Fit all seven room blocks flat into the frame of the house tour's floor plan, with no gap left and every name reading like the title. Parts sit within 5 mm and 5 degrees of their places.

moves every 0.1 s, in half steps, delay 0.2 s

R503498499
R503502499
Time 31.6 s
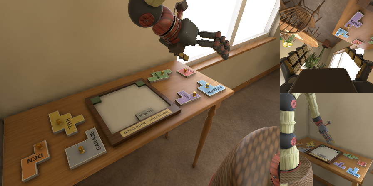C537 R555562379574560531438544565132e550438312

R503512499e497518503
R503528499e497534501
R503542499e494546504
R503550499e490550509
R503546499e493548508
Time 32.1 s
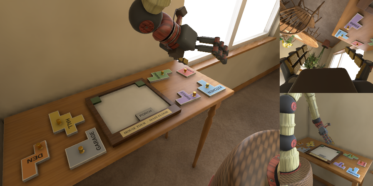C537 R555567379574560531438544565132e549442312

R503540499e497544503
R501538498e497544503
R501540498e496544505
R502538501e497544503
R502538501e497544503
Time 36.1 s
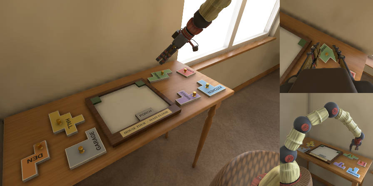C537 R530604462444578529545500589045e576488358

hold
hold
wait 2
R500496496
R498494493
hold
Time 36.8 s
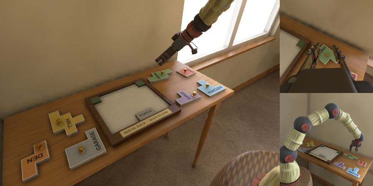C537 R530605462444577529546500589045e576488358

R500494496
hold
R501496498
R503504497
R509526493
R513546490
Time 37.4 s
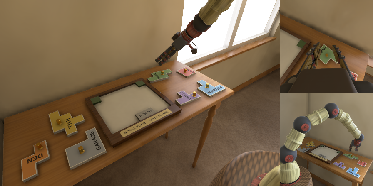C537 R530605462444577529546500589045e576488358

R510554491
R507548494
R504536495
R501522496
R501506498
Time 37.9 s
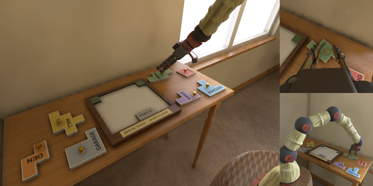C537 R532619460444577529546500589045e576495362

hold
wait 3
R501494498
hold
hold
hold
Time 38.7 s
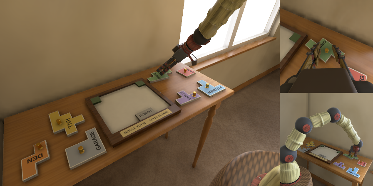C537 R532620461444577529546500589045e576495362

R501500498500500500482
R501506498500500500460
R501508498500500500460
R501506498500500500460
hold
R500498496502500501460
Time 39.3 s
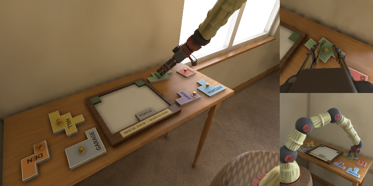C537 R532621461444577529546500589043e576497363

hold
hold
hold
hold
hold
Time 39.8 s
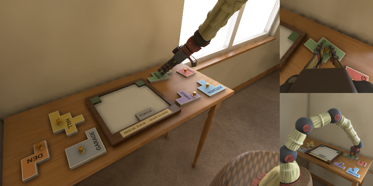C537 R532622461443577529546500589015e576497363

hold
R501476498
R500452496500502500500
R495422485500510500500
R486412471500520500500
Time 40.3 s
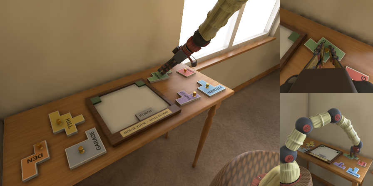C537 R532619461443577530546499589015e577494361

R472430457500534500500
R464460443499546502500
R462484438499552502500
R462492438500552500500
R464496437498552499500
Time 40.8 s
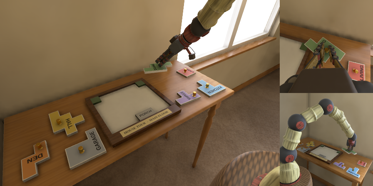C537 R526604451454577545570500571015e570479341

R464498437497552501500
R463498436499552502500
R463498436500552500500
R463496436500550500500
R462498438500550500500
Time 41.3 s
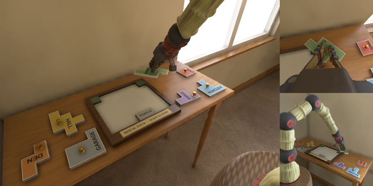C537 R516604435482577561596500529015e560478323

R463504441500550500500
R463510445499548502500
R471524454499540502500
R480536464500530500500
R490538481500516500500
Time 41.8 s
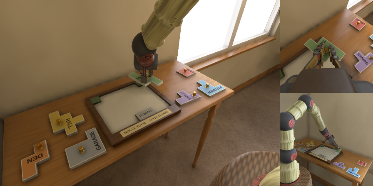C537 R506606419511577563599500484015e547480319

R497530492
R501516498499500502500
hold
hold
hold
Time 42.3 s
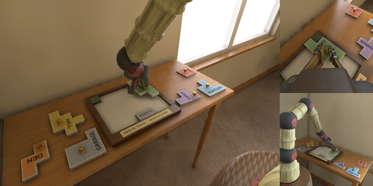C537 R504614415518577562596499473015e542484321

hold
R502498501
R501498503
hold
hold
hold
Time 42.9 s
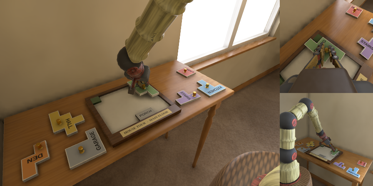C537 R503614416518577562596499473015e542484321

R504502500500502500500
R508508501500504500500
R506510500
R503508499500498500500
R501506498
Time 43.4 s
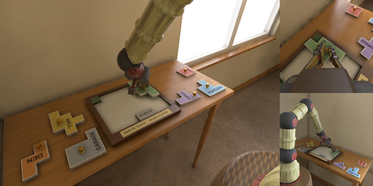C537 R504616416519577561596499472015e541485322

R503506499
R503508503
R502508505
hold
R502498501
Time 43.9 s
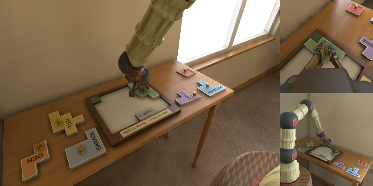C537 R504619417518577561596499473015e540487323

hold
hold
R502498501500500500515
hold
hold
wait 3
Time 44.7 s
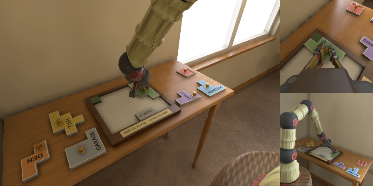C537 R504619417518577561596499473018e540487324

hold
hold
hold
hold
R500478494
R502456490500502500500
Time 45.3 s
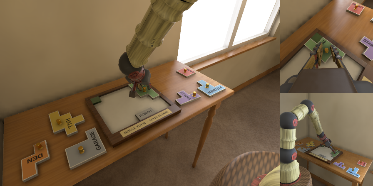C537 R505619417518577561596499473030e540487324

R524434494501510503500
R553430501499518502515
R588446511497530501500
R612472516498540499500
R624490518498544499500
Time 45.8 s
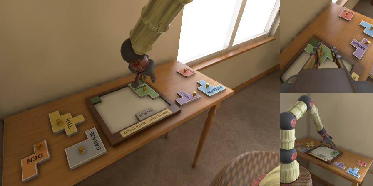C537 R515605417525577558592500461030e547478320

R626496519498544499500
R626496517500544500500
R625496516500544500500
R625496516500544500500
R625498516500544500500
